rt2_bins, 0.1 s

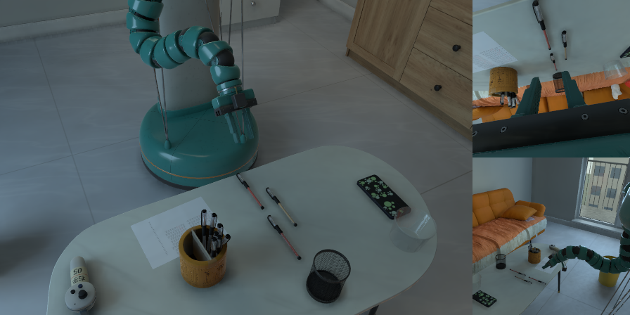R 583 -122 161, 68 0 -73, 0 100 0, 34. Camera 1279 -555 837, -63 37 -68, 47 88 5

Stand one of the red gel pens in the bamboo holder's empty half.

0 128 129 122 128 128 128 176
